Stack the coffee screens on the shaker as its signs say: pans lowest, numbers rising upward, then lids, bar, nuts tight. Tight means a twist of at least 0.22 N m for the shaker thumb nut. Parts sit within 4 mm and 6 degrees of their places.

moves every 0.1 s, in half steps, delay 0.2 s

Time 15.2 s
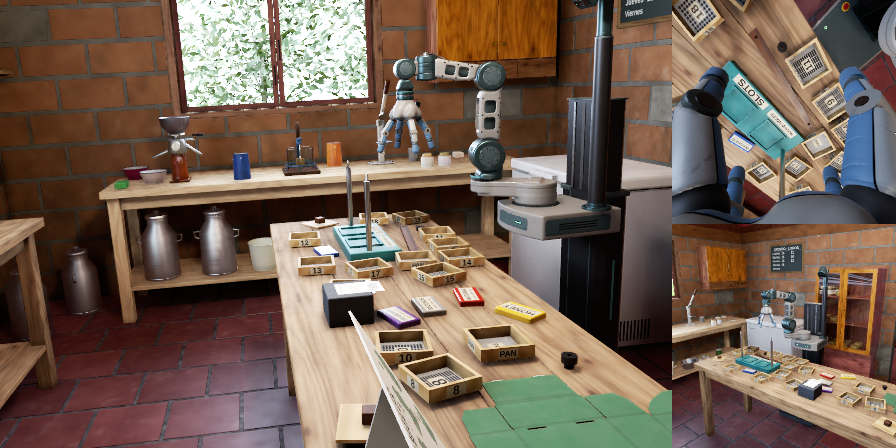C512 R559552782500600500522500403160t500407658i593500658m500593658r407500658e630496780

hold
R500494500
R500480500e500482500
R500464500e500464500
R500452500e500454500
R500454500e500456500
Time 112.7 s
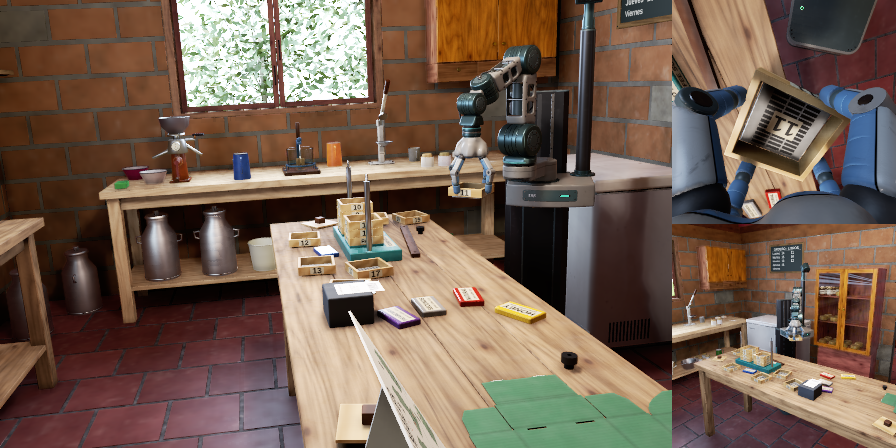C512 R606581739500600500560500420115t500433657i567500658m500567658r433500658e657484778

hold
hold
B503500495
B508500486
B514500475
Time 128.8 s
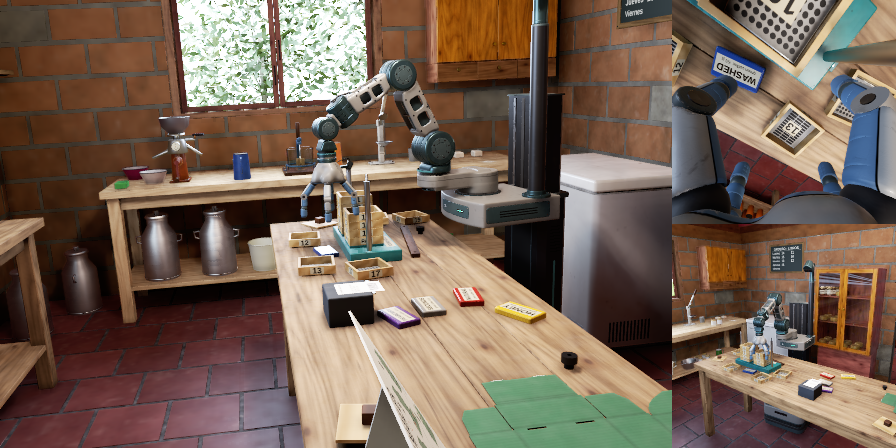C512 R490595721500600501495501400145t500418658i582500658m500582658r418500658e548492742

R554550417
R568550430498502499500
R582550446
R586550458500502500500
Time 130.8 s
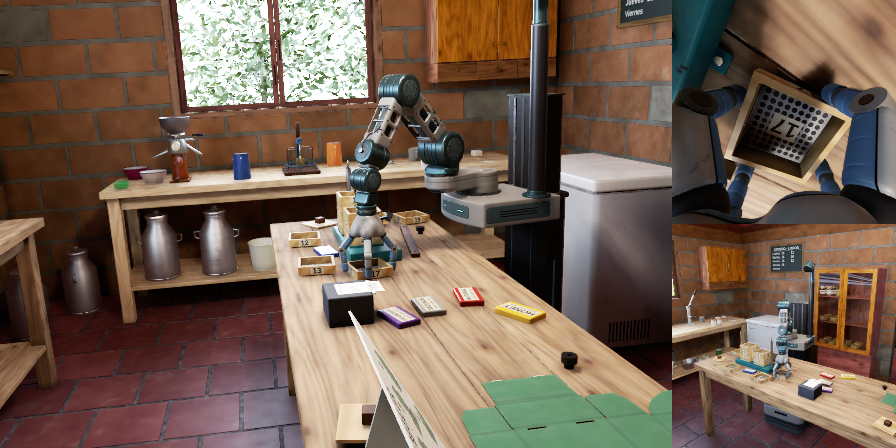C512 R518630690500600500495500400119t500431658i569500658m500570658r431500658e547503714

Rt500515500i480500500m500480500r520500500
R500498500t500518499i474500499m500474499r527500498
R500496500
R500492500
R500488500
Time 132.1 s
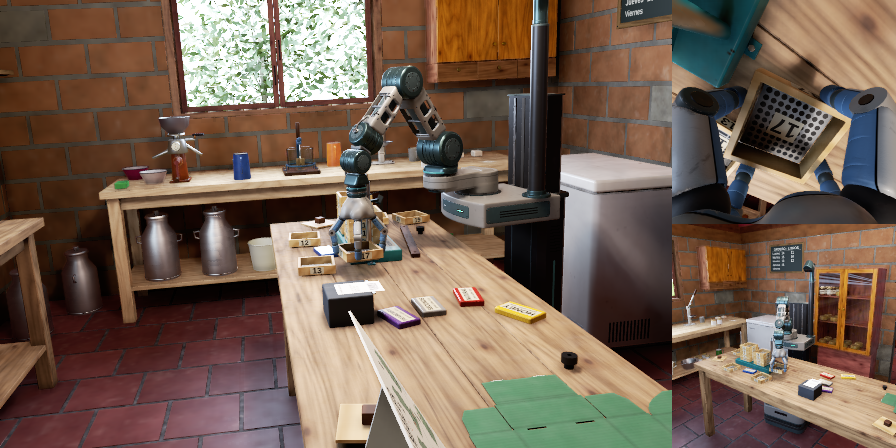C512 R509615693499600500495500400115t500434657i568500658m500568658r434500658e550497722

R436432556
R450436567
R463440583
R477446592
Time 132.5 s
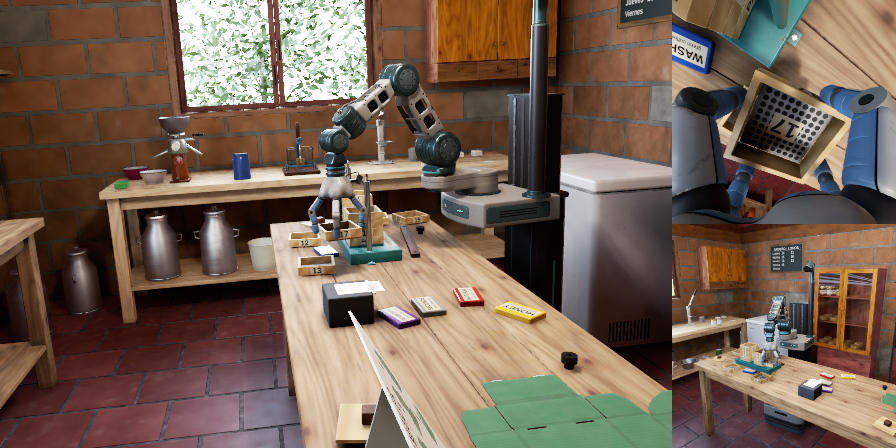C512 R495600702500600500495500400115t500434657i568500658m500568658r434500658e549495730

R495454595
R511462599501504498500
R530470599501506498500
R548478595500508500500
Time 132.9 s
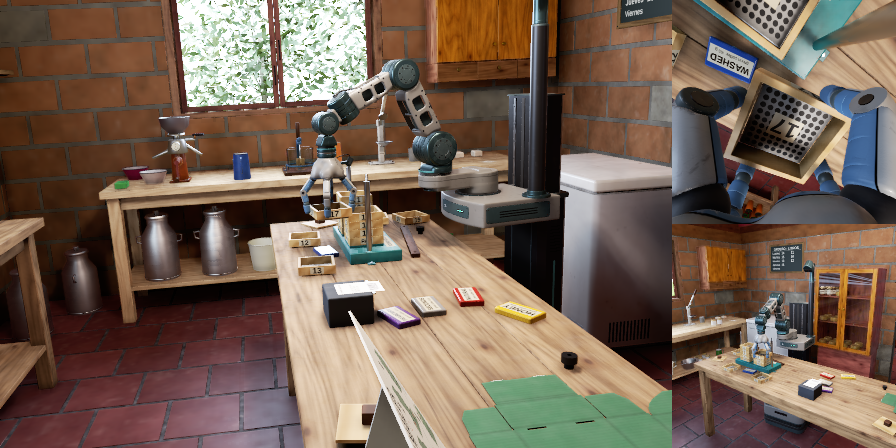C512 R490589720499600500495500400115t500434657i568500658m500568658r434500658e552491742

R565486581502510501500
R581494566503512499500i475501499r525501499
R582504549501512498500i475501499r525501499
R577512535501510498500i475501499r525501499
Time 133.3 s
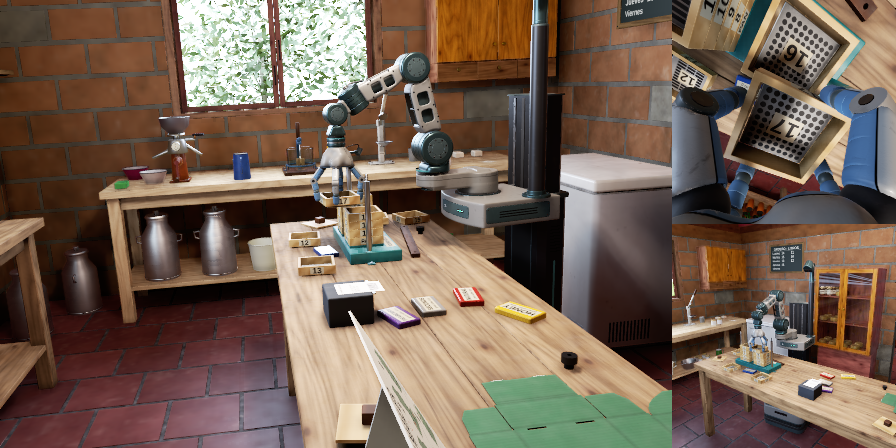C512 R500584740499600499489499401115t500434657i568500658m500568658r434500658e563486753

R558518522501508498500i476501499r525501498
R535524510i476501499r525501498
R515522505i476501499r525501498
Ri475501499r525501498
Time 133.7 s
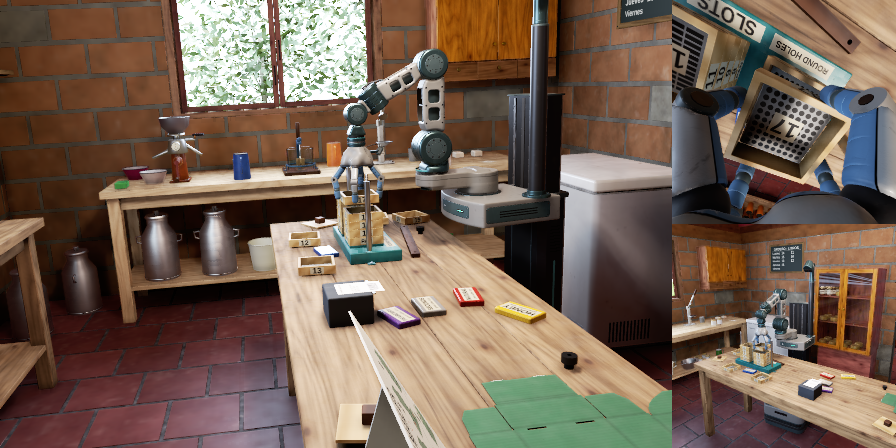C512 R515586747499600500482499402115t500434657i568500658m500568658r434500658e577484756

Ri475502499r525502498
Ri476502499r525502498
Ri476502499r525502498
R500500500i476502499r525502498
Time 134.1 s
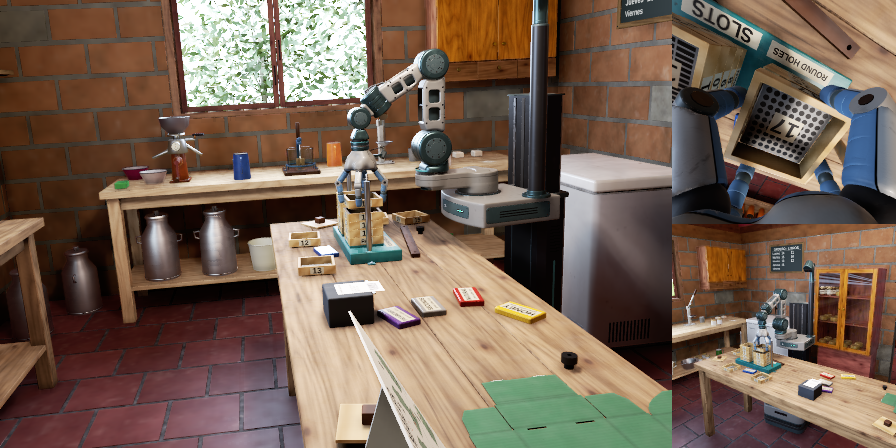C512 R517589748500600500482500402115t500434657i568500658m500568658r434500658e577484757

R500506500i476502499r525502498
R500514500500502500500i476502499r525502498
R500516500i476502499r525502498
R500512500i476502499r525502498
R500510500i476502499r525502498
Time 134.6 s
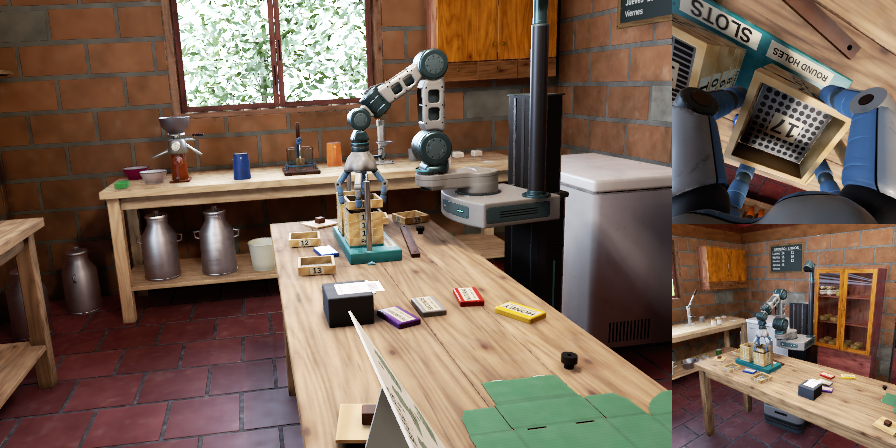C512 R517590748500600500481500402115t500434657i568500658m500568658r434500658e576484756

R500510500i476502499r525502498
R500508500i476502499r525502498
Ri476502499r525502498
Ri475502499r524502499
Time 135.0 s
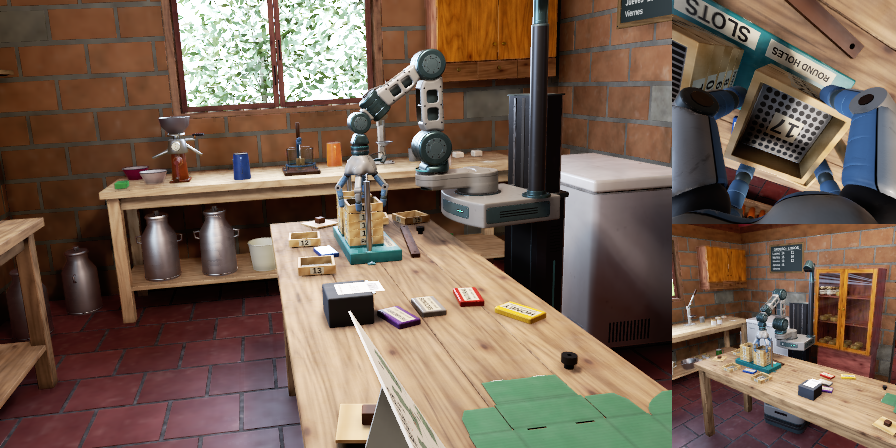C512 R517593748500600500481500402115t500434657i568500658m500568658r434500658e575484756

Ri476502499r524502499
Ri476502499r524502498
Rt500508500i488501500m500488500r512501500
R500498500t500499500i500500501m500499500r501500500
Rt500498500i502500500m500502500r498500500
Rt500496500i504500500m500504500r496500500
R499494502t500489500i510500500m500510500r490500500
R499488502t500485500i514500500m500515500r485500500
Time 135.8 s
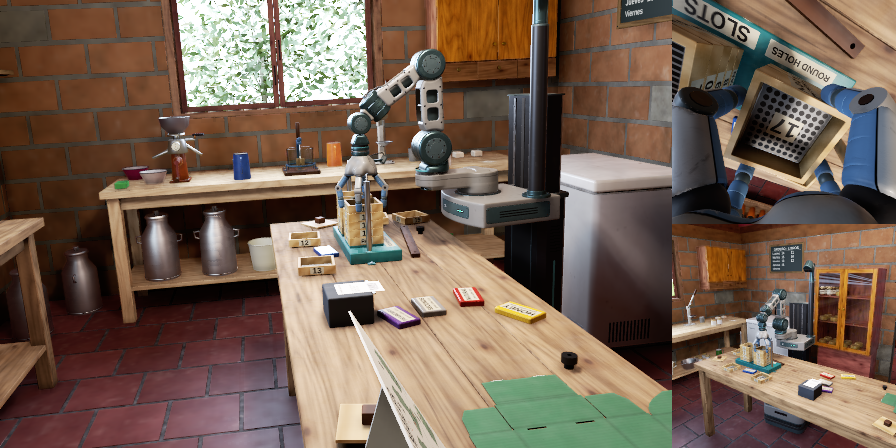C512 R517593748500600500481500402119t500432657i570500658m500569658r432500658e575484756

R494478504t500489500i510500500m500510500r489500500
R487464508t500496500
R468458519500502500500
R445462532500504500500
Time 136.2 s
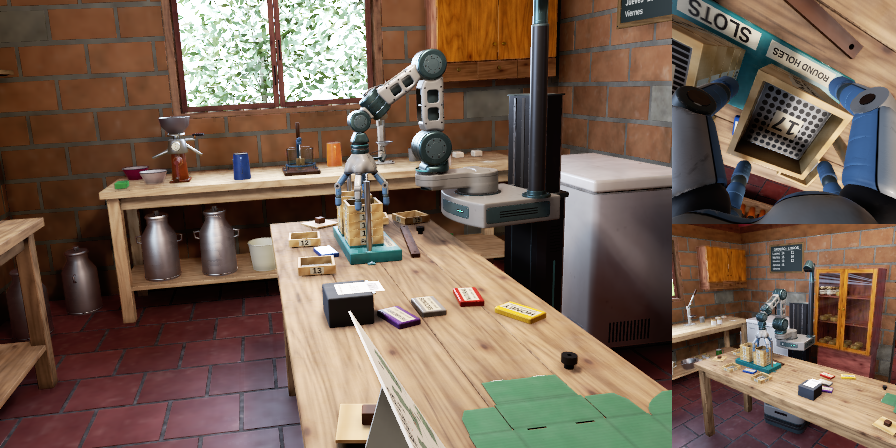C512 R517590748500600500481500402145t500418657i581500658m500582658r419500658e576484757

R426474544500504500500
R413484551500504500500
R408492553500504500500
R405500554500506500500
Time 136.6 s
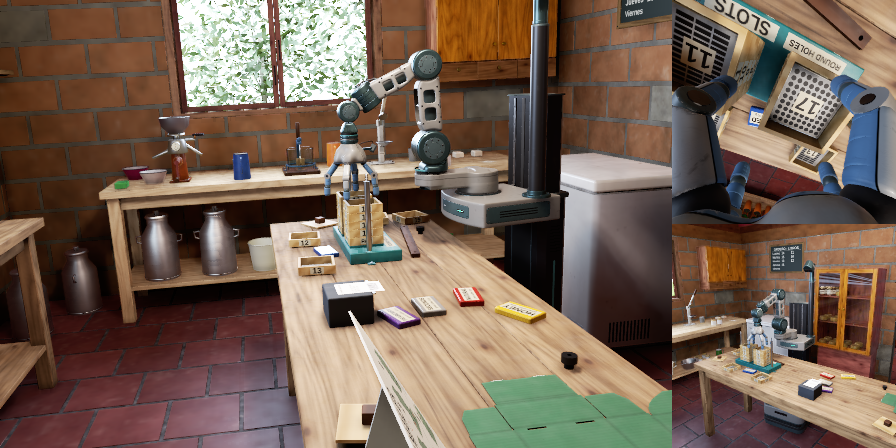C512 R507583755500600500479500402145t500418657i582500658m500582658r418500658e571484759

R408512553501508503500
R410526552501508503500
R416542547499508502500
R426558549499508502500
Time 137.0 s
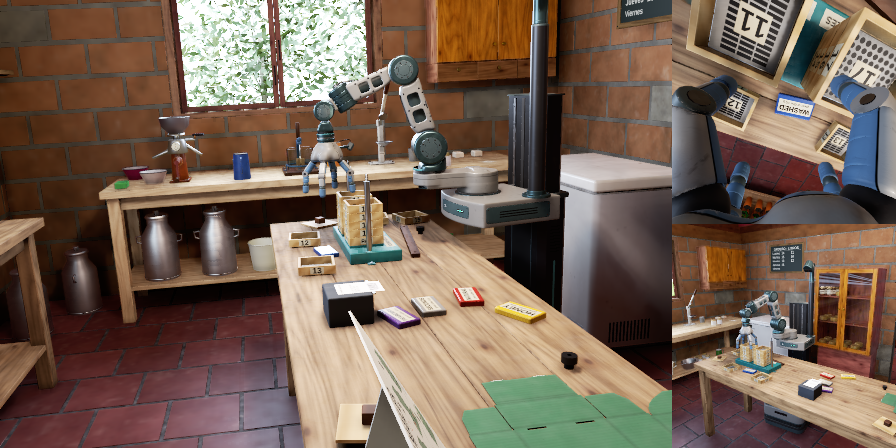C512 R488583766501600500475500403145t500418657i582500658m500582658r418500658e553488764

R439572549501506503500
R453582550501504503500
R464588549
R472590552
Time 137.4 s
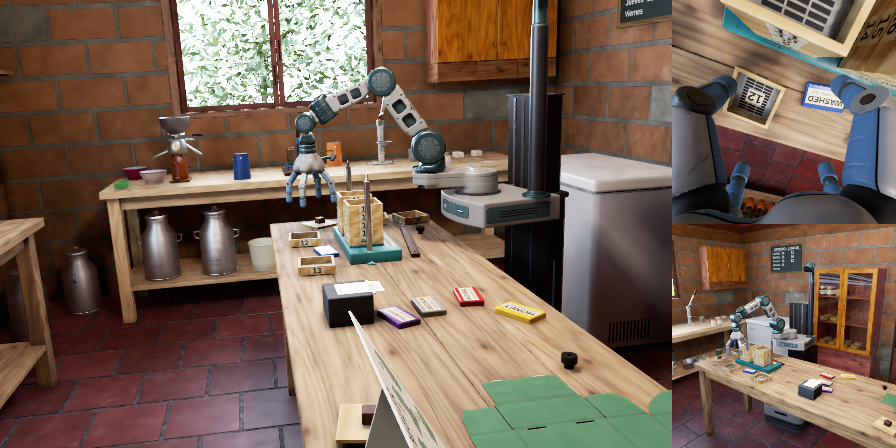C512 R472594777501600500470500405145t500418657i582500658m500582658r418500658e537497770

R478584545
R486576535
R490562522
R495546513
